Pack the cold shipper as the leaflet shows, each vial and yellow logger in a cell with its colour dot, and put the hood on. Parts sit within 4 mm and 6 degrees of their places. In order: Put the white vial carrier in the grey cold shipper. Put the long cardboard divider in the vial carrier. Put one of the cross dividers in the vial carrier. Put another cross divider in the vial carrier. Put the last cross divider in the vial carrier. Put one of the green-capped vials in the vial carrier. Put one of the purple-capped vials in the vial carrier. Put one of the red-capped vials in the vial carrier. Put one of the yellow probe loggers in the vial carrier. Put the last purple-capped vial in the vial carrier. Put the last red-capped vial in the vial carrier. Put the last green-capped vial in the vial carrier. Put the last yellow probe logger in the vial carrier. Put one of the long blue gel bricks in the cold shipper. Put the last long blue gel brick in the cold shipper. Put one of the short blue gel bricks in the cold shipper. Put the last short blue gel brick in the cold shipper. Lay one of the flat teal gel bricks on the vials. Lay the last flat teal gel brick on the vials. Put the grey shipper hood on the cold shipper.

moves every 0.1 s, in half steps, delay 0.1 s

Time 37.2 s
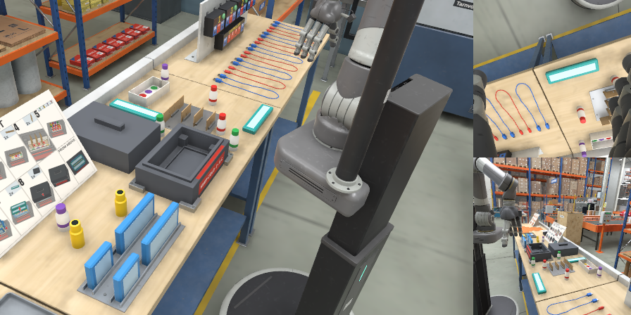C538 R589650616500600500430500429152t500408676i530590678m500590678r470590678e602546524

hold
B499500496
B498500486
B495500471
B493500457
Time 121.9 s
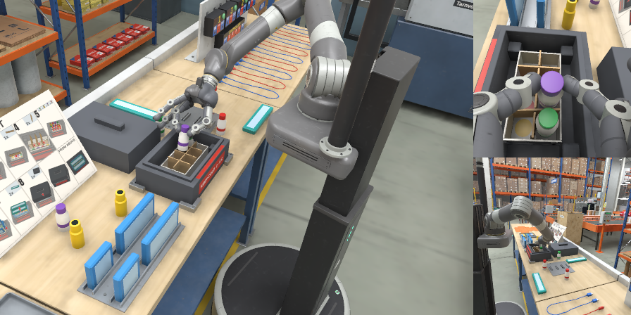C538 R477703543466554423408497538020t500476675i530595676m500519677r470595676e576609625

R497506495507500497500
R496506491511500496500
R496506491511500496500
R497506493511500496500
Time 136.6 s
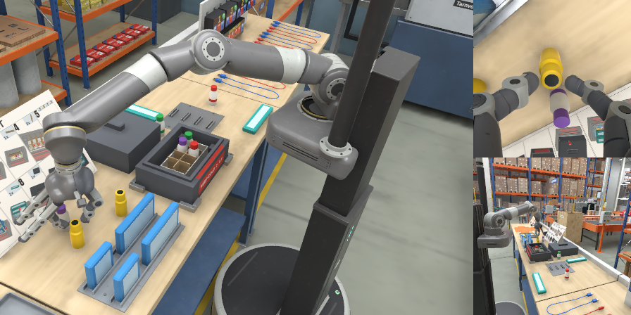C538 R413717447496600498414496450028t500473676i530624657m500525678r470624657e490617506

R502510500t500502499m500498499r500500501
Rt500506498i500497502m500492498r500495504
Rt500509497i500493506m500486496r500492507
Ri500493506r500492506
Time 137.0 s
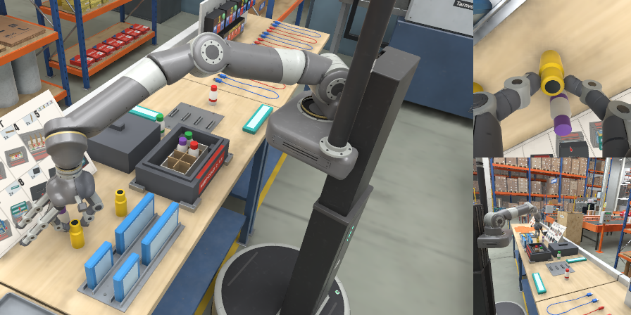C538 R413720447496600498414496450024t500475675i530624658m500523677r470623658e490619506

R500496500t500509498i500492506r500492506
R500478500i500492506r500492506
R505456505500498500500i500492506r500492505
R523434518500490500500i500492505r500492505
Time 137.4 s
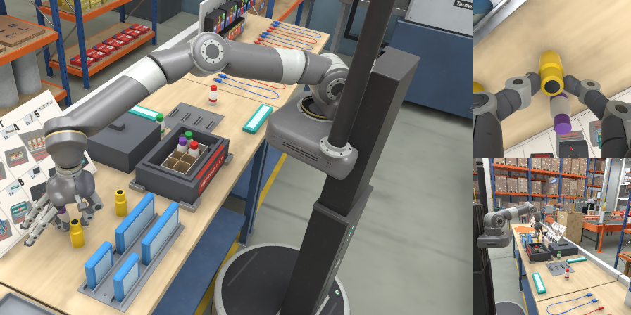C538 R413717447496600498414496450022t500476675i530613666m500522677r470613667e490615507

R542422532500484500500i500492505r500492505e513414558
R560424544500476498500i500493504r500492505
R571434555500472498500i500493504r500492505
R582442562500468498500
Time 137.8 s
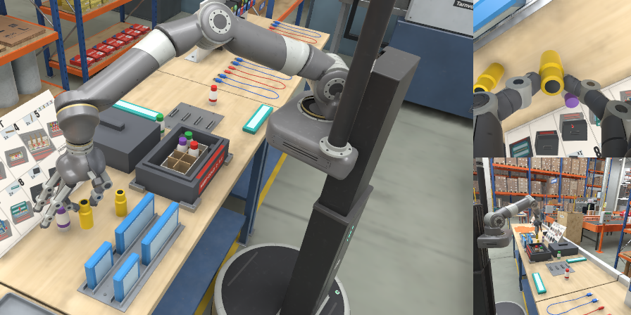C538 R422703453496600498420496440022t500476675i530605671m500522677r470604672e493600517

R591446568501464496500i500494503
R594450573501462496500
R592452574500462498500
R589454578501462496500i500497501e565432574
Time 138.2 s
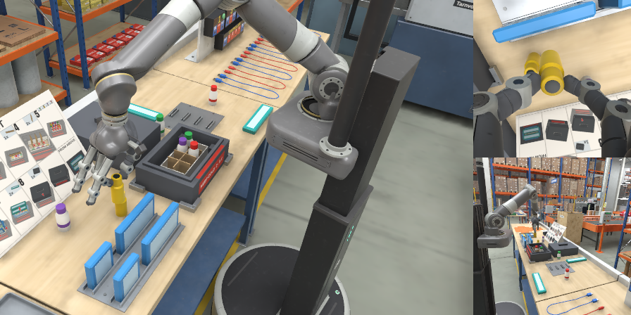C538 R440691468497600497439496421022t500476675i530599675m500522677r470599675e504579534

R584452583503462497500e570440571
R577454585501464496500i500497501
R573454586501464496500
R564456589501464496500e595444532
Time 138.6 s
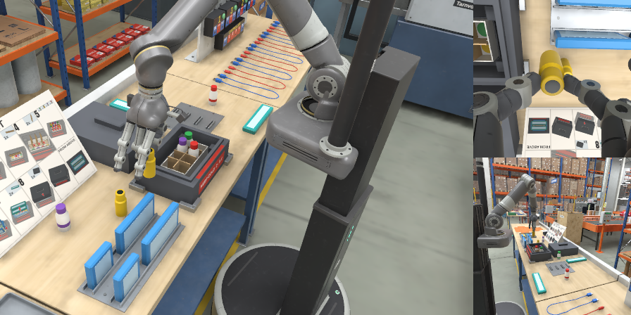C538 R459681485498600497464496407022t500476675i530596676m500522677r470598675e521564550

R559456592501464496500e609438500
R554458588500466498500e611438474
R546458586500468498500e606446457
R541462589500468498500e596460448
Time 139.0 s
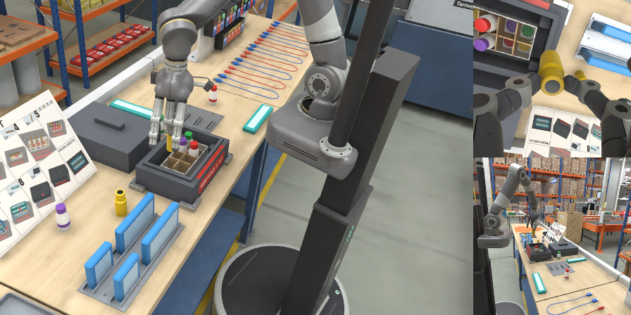C538 R472671505499600496490496401022t500476675i530595676m500522677r470598675e545551552

R539466597500468498500e584472454
R540474602500466498500e569480458
R542502604500464498500
R540534602500466498500
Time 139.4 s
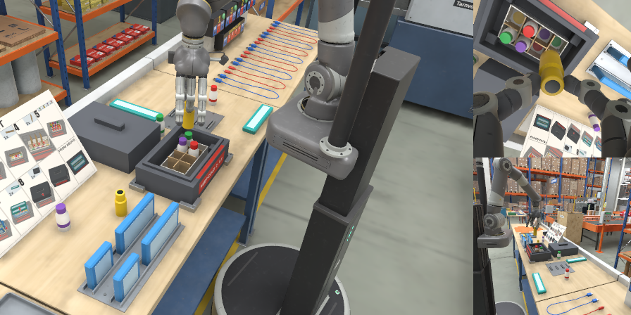C538 R481664526500600496515496401022t500476675i530595676m500522677r470598675e565543541

R530570583500472498500
R521596560500480500500
R513602534502488500500
R507596516
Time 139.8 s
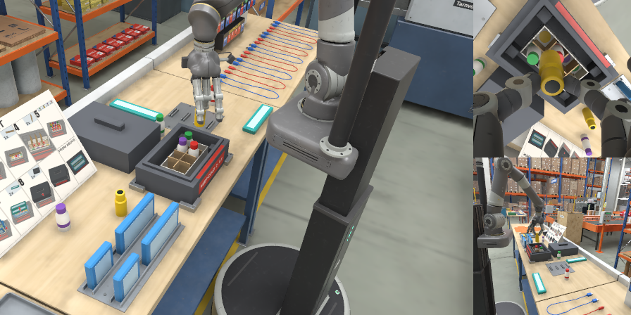C538 R488678544501600496536495407022t500476675i530595676m500522677r470598675e562545549

R503574505502498500500
R500548500
R500524498
hold
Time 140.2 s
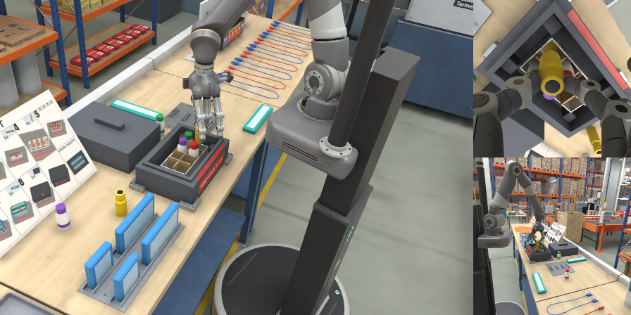C538 R489695547502600496539496408022t500476675i530595676m500522677r470598675e551551560

hold
hold
hold
R500504500
R498508500
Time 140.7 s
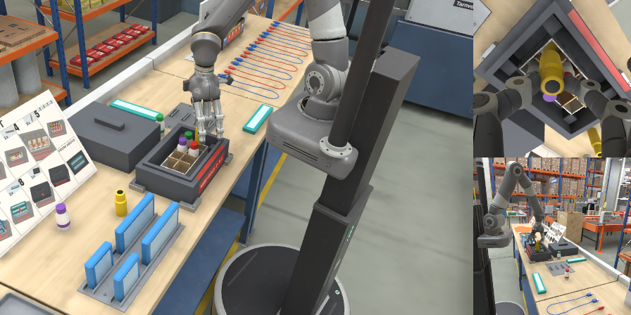C538 R489696546501600497539496408022t500476675i530595676m500522677r470598675e550551561

R498510498
R498510498
R500510498
R500510500
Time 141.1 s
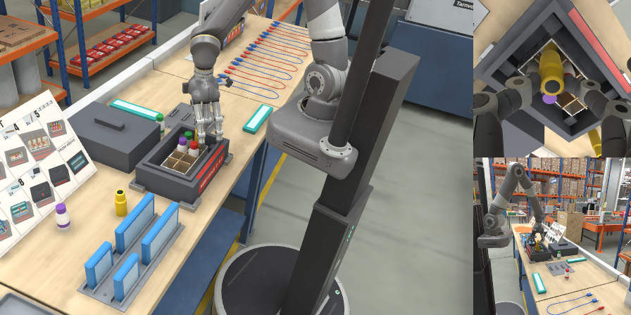C538 R489699546501600497539496408022t500476675i530595676m500522677r470598675e548552562

R502512500498500500500
R500512500
R500510500
R500510500
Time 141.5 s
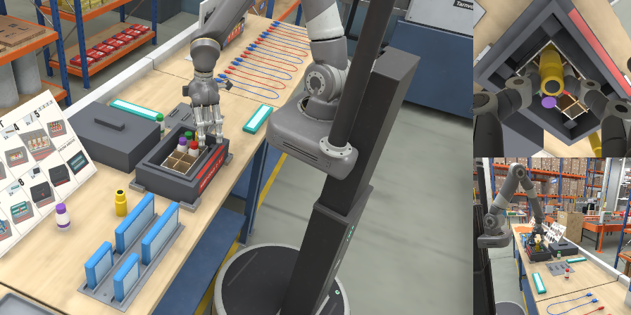C538 R489701546502600496539495408022t500476675i530595676m500522677r470598675e546553563

R500510500
R500510500
R500510500
R500510500
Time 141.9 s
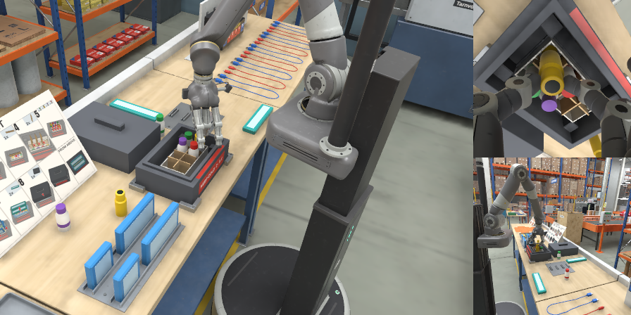C538 R489703546502600496539495408022t500476675i530595676m500522677r470598675e544554564

R500510500
R500510500
R500512500
R500512500
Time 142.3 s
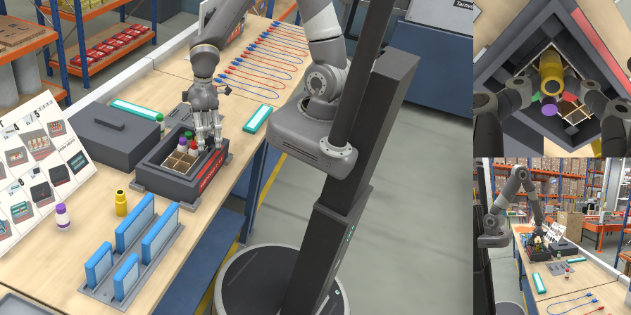C538 R489706546502600496539495408022t500476675i530595676m500522677r470598675e542556565

R498510500
R498510500
R500510500
R502510500
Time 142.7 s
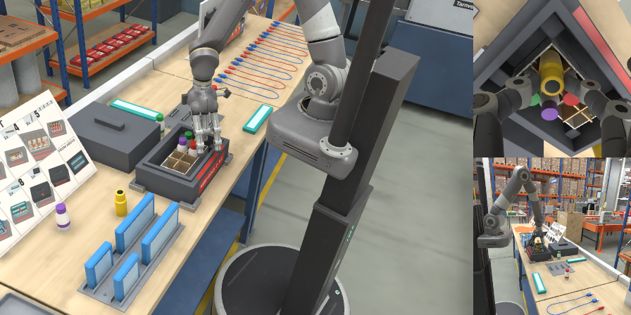C538 R489708546502600496539495408022t500476675i530595676m500522677r470598675e540557565

R500510500
R500510500
R500510500
R500506500
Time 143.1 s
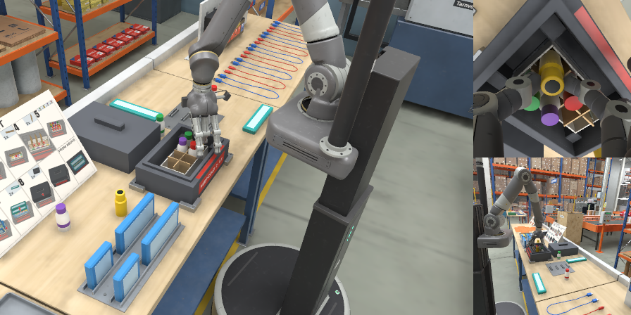C538 R489711546502600496539495408022t500476675i530595676m500522677r470598675e537559566

R500502500
hold
hold
R500500500t500507498m500489496
R500502500t500503499m500495499
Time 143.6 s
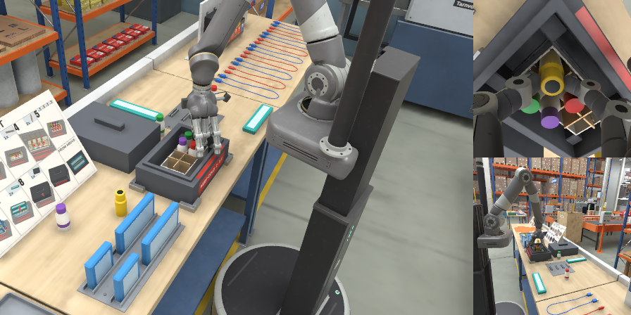C538 R489712546502600496539496408022t500476675i530595676m500522677r470598675e537559566

R500500500t500499500m500501500
Rt500498500m500502500
R500498500t500497500m500503500
R500494500t500496500m500504500
R500478500t500489500i500512494m500510500r500511494
R499462496i500517491r500518488
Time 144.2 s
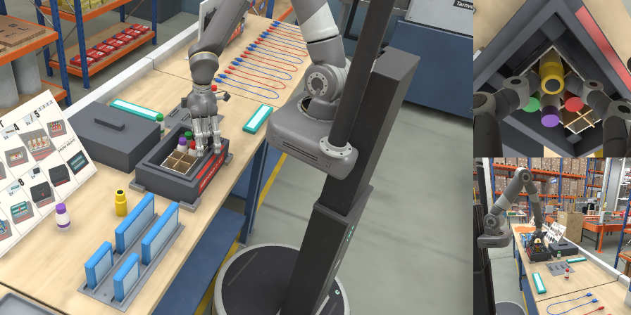C538 R489710546502600496539496408033t500471676i530597675m500527678r470600675e539558566

R490446479500502502500i500517490r500518488
R479438458i500516489r500514489
R461456429499504504500i500514489r500511491
R448482406499506506500i500511491m500501500
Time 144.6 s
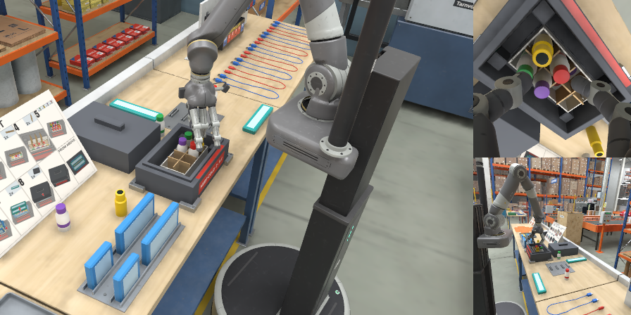C538 R485699539500600496538496407047t500463676i530615664m500534678r470618662e545553561

R439502398499504506500
R433512398497504505500i500503497r500502498
R428514403496504507500i500502499
R422514412498504508500r500501499
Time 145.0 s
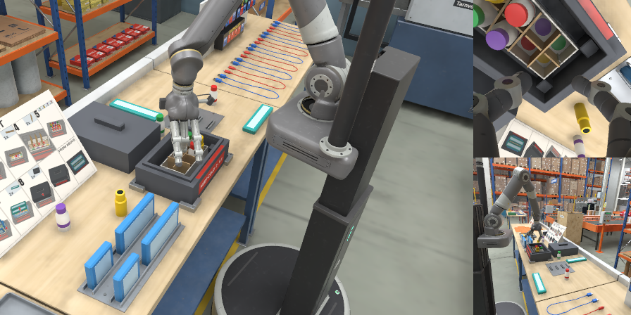C538 R471699517496600495534496406048t500463676i530624657m500535678r470624658e534556554

R417512415499504506500
R412510418497504505500
R408510426497502505500
R406510427499502506500
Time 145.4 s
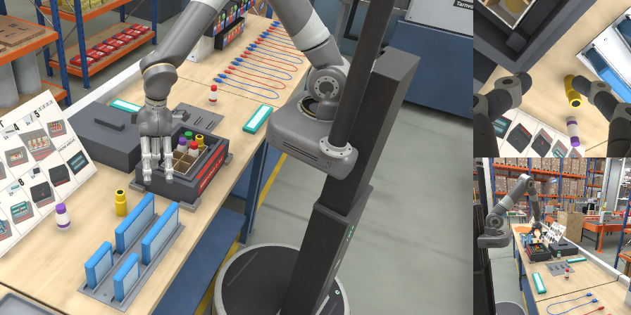C538 R453702498492599494531496405048t500463676i530625657m500535678r470624657e519565546

R404510429499504506500
R401508430499502506500
R400508434499502506500
R400508434496502507500
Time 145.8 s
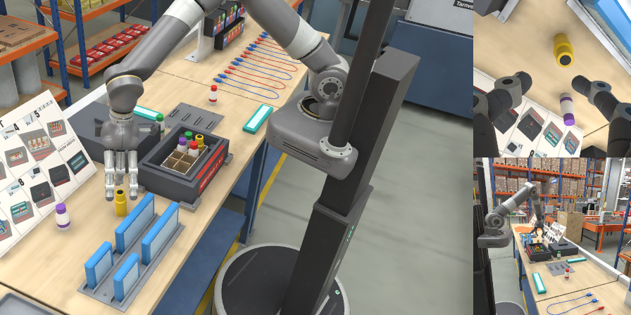C538 R431704482490599493530497405048t500463676i530625657m500535678r470624657e506578537

R400510434498502508500
R402510434499502506500
R413512441499502506500
R427516452499502506500
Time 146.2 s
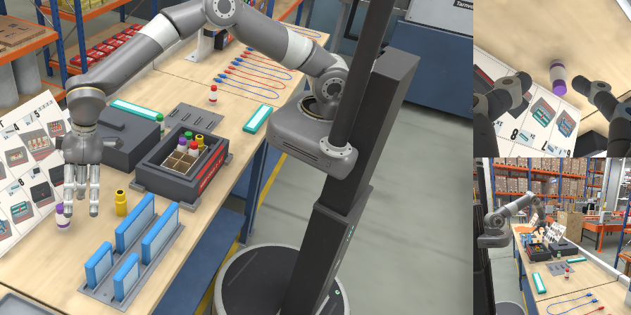C538 R408707466486599492528496404048t500463676i530625657m500535678r470624657e493599521

R447518469
R467520482
R485512494
R496504501
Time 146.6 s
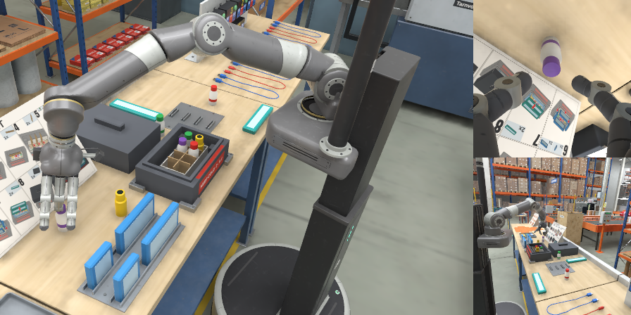C538 R400711460485599492527496404048t500463676i530625657m500535678r470624657e490610515

hold
hold
R500510500t500504500m500496500
R502522500t500512500m500489500
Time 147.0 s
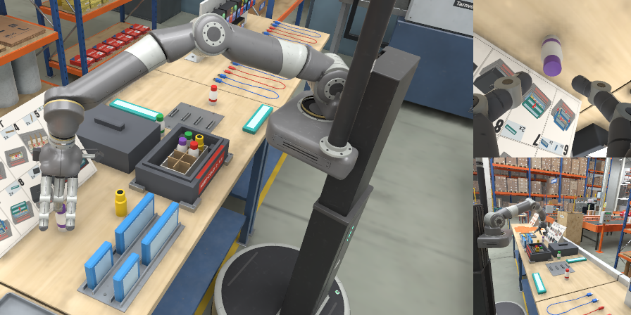C538 R400711461484598492527496404048t500463676i530625657m500535678r470624657e490609515

R502532502m500489500
R502534502t500511500m500489500
R500528502t500503499i500499501m500496499r500499501
R500520500t500502500i500499500m500498500r500501500
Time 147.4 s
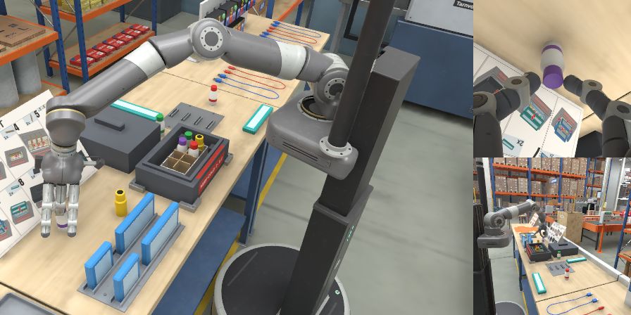C538 R400718461484598492527496404024t500475676i530625657m500522678r470624657e489613515

Rt500502499m500497499r500500501
R500502502t500506499i500498502m500491498r500495504
Rt500509497i500496503m500486495r500493506
Ri500494505r500490509
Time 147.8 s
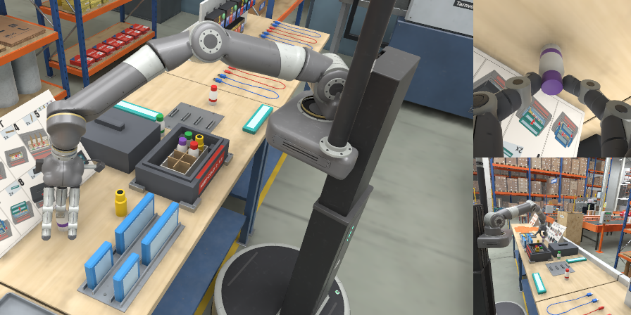C538 R400720461484598492527496404021t500476675i530620661m500521677r470621660e489614515

R502496500t500509497i500491506m500487495r500493505
R502478500500502500500i500492506m500487496r500494504
R503458503498504500500i500492505r500494504
R516436512498510500500i500492505r500492505
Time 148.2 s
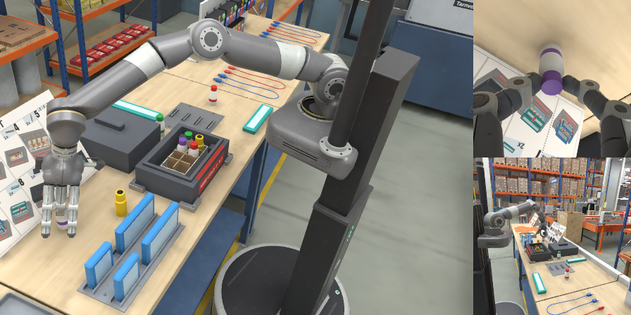C538 R400715461484598492526496403020t500477675i530610668m500520677r470610669e489611515

R532424524500518498500
R552422541501530496500i500493504r500495503
R571432557499540494500i500494503r500496502
R583446568499548494500
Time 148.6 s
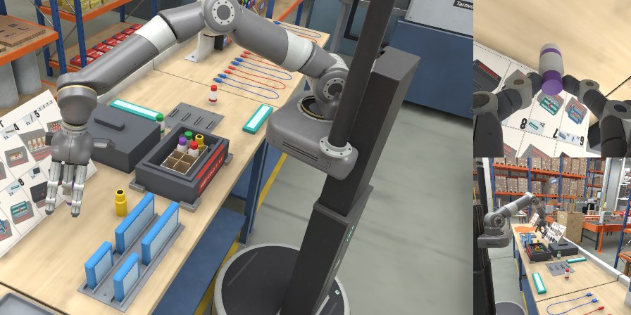C538 R409701468484599494509495401020t500477675i530603673m500520677r470604672e495596520

R590460572502554492500i500496502r500497502e557412536
R592472572502556492500i500496502r500497502e559422530
R592480572501554494500
R594484575501554496500i500497501r500499500
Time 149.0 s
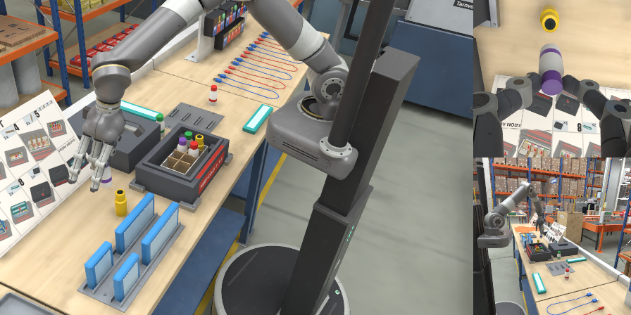C538 R428693484486599500469496405020t500477675i530598675m500520677r470600675e508575528

R594486575503556497500
R594488573503556497500
R592490572503556497500i500499500r500498500
R594490575502556498500
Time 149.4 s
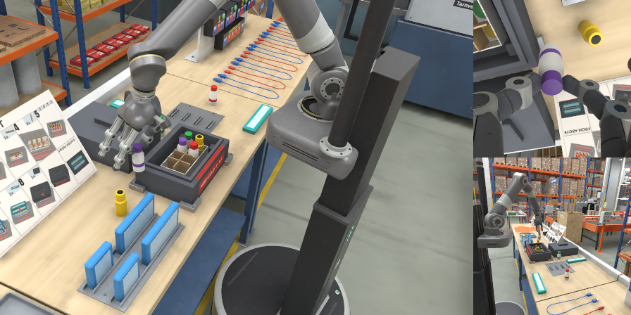C538 R449690500488599506432497426020t500477675i530595676m500520677r470600674e523561531

R593492577504556499500r500496501
R594496575504556501500
R591502570504554501500
R580516562504548501500
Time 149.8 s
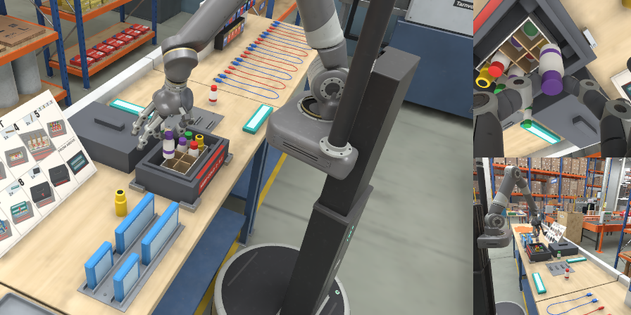C538 R469689517491599512408496462020t500477675i530594676m500520677r470595676e540551531

R562528551504538501500
R538532531504524501500
R517530514502510500500
R507520504
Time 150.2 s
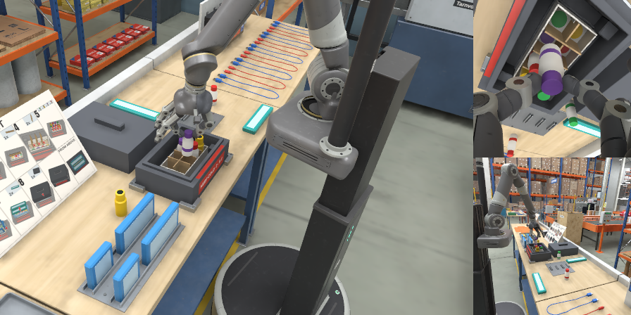C538 R481694526493598516401495485020t500477675i530594676m500520677r470595676e545548531

R502506502502500498500
hold
R500500498500500500500
R500500498
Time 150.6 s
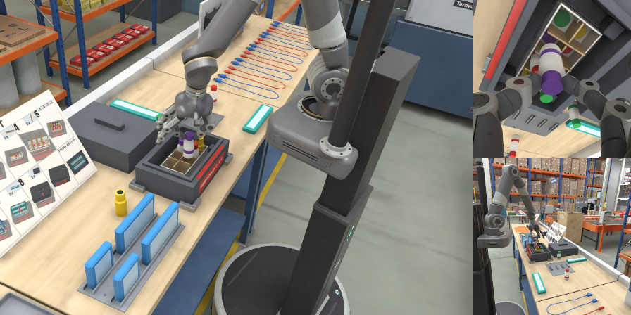C538 R482696527493598517401496486020t500477675i530594676m500520677r470595676e544549531

R500500500
R500504500
R500508498
R500510498
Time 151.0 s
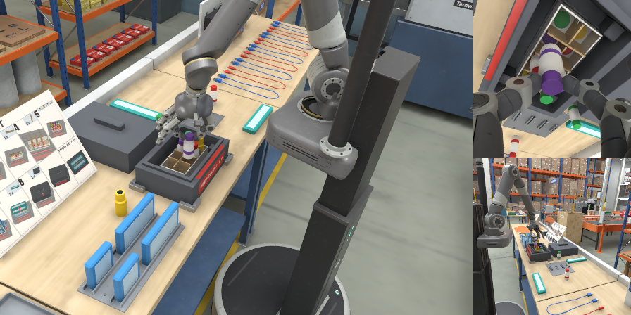C538 R482697526493598517401496486020t500477675i530594676m500520677r470595676e543550531

R500510498498500500500
R502510498
R500510500
R500510500
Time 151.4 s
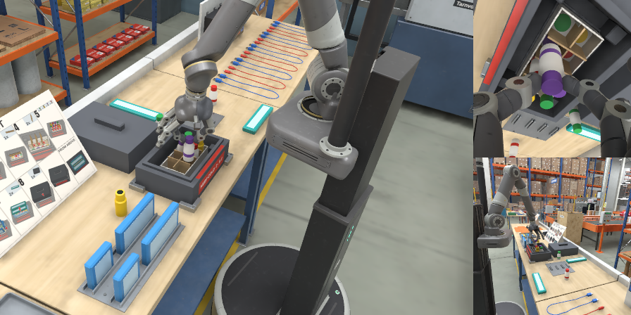C538 R482700526494599516401496486020t500477675i530594676m500520677r470595676e541551531

R500510500
R500512500
R500512500
R500510500
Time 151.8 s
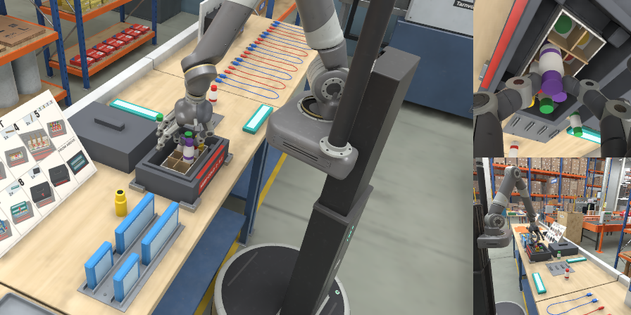C538 R482702526494599516401496486020t500477675i530594676m500520677r470595676e538552530

R500510500
R500510500
R500510502
R500510502
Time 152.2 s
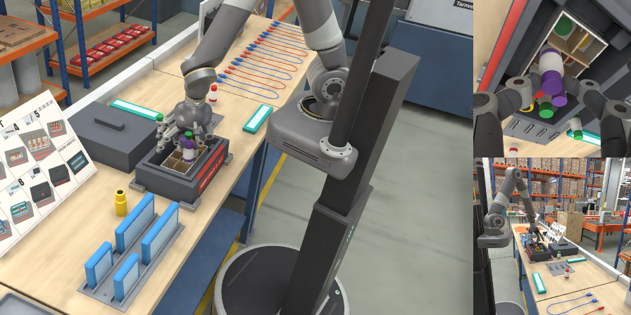C538 R482704526494599516401496486020t500477675i530594676m500520677r470595676e537552530

R500510500
R500510500
R500510500
R500512500
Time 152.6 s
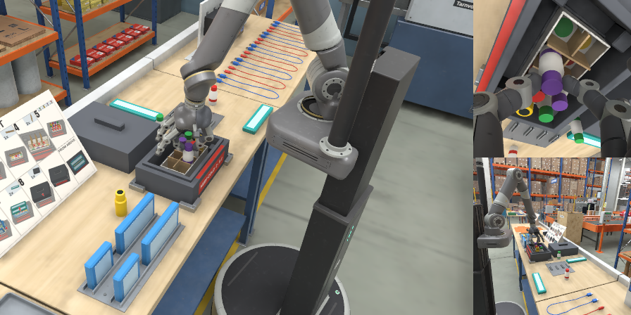C538 R482707526494599516401496486020t500477675i530594676m500520677r470595676e535554529

R500512500
R500510500
R500510500
R500510500
